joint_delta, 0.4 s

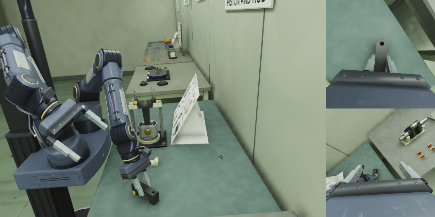R joints 57 -42 -6 136 38 42 126, 254 -398 324, 73 -18 -66, -46 -84 -29, 110. L joints -54 73 5 83 -50 29 58, 365 -272 36, 28 -24 -93, -64 -77 0, 30. Torso joints 494. Base. Camera 472 -968 631, -2 93 -37, 100 -1 -8

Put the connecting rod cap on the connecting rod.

R502498502498499503503500 L510480520507488518503470 T499 B500500500
